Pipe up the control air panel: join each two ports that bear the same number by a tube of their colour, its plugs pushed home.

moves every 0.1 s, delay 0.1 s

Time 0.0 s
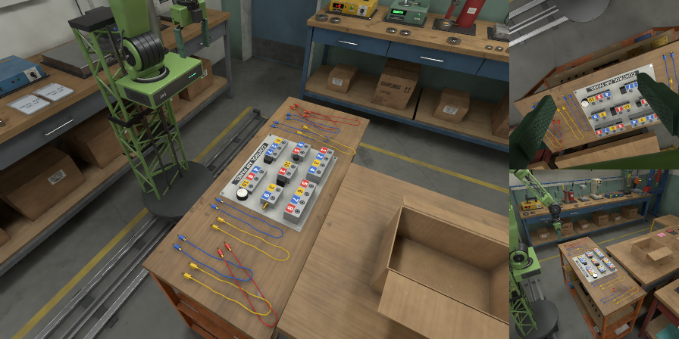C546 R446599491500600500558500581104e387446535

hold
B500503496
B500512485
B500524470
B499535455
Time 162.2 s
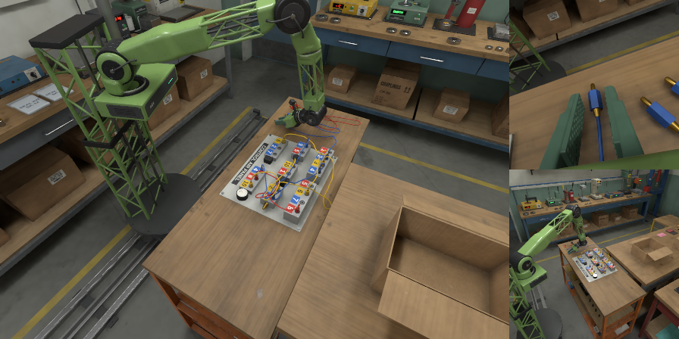C546 R525717548432555549559500581026e529573517

hold
hold
hold
hold
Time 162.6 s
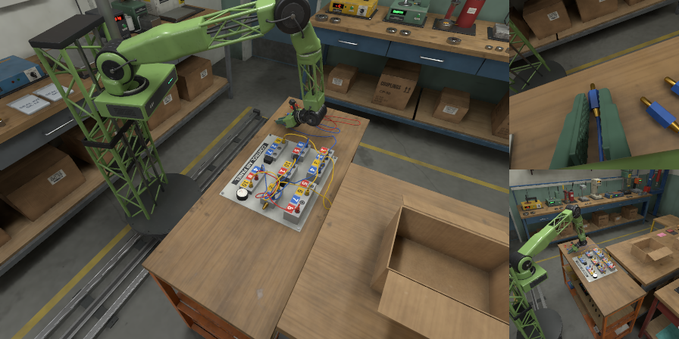C546 R525717548432555549559500581014e529573517

hold
hold
hold
R500484500499500499500
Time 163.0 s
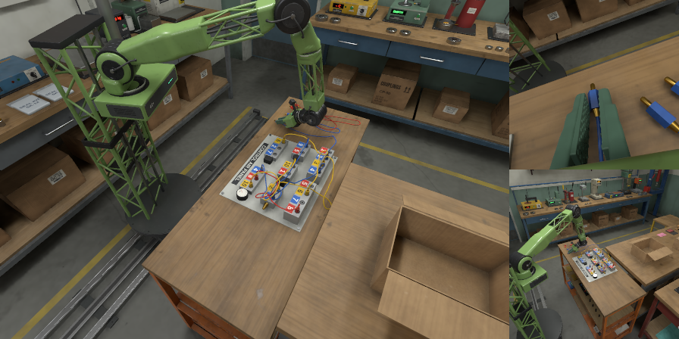C546 R525717548432555549559500581013e529573517

R500470499498500497500
R501465496494500491500
R503470494490500484500
R504471494488500480500
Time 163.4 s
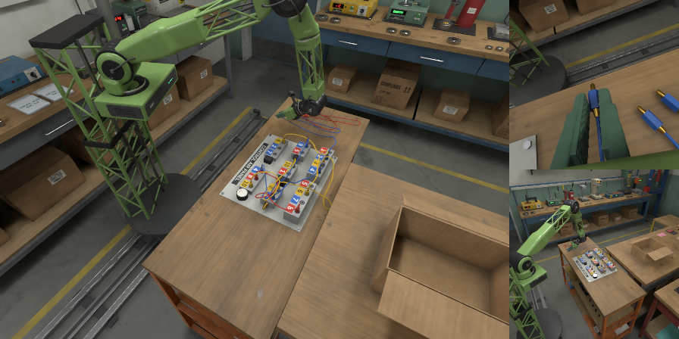C546 R525706547438564546559499581013e525560517

R504470493488500479500
R505471489488500480500
R504472484487500480500
R503475477487501480500
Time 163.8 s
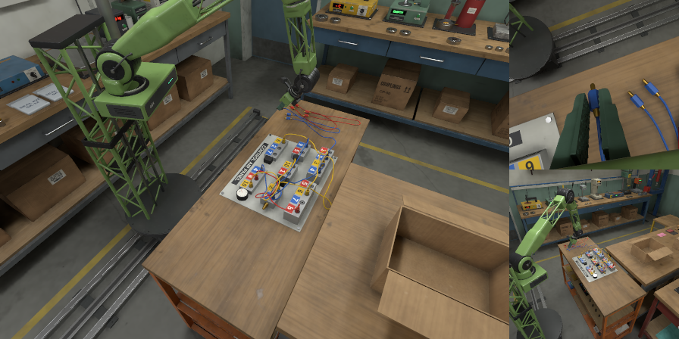C546 R527693543462586533559495581013e513533520

R502479469487502480500
R501485462486503480500
R499489458486504481500
R499494454485504482500
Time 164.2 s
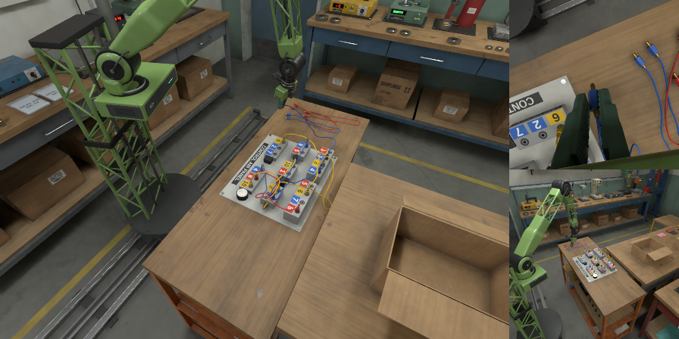C546 R528685529491598516560492580013e500514519

R499498451484503482500
R498502451484503482500
R496507450483503482500
R495518449482501484500
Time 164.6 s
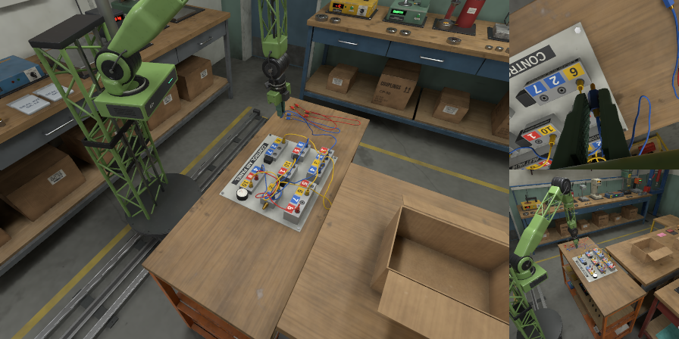C546 R528683508519598494561493579013e495507513

R497526453482500485500
R498534464483499487500
R499539475486498489500
R500538486491498494500
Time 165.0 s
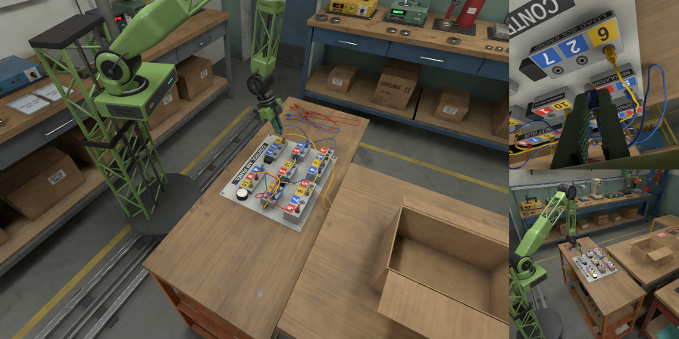C546 R527695490539588472560499580013e505521508

R499533494
R499519499
R500508500
hold
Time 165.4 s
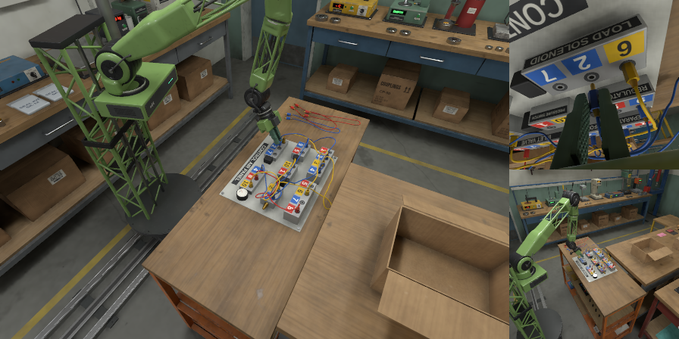C546 R527706488543584468559501581013e515537507

hold
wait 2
R499503500
R499506500
R500508500
